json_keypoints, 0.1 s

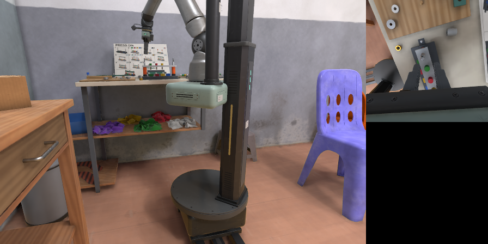R 556 -178 977, 10 5 -99, 56 -83 1, 27. Base. Camera -402 906 876, 51 -82 -26, -85 -52 -1
{"arm": {"points": [543.7, -184.3, 1096.0, 542.5, -159.0, 976.4, 568.5, -197.7, 977.1]}, "base": [0.0, 0.0, 0.000]}

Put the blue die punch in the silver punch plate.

{"arm": {"points": [575.9, -165.2, 1104.9, 584.6, -133.3, 987.0, 611.1, -174.2, 988.0]}, "base": [0.0, -0.1, 0.001]}
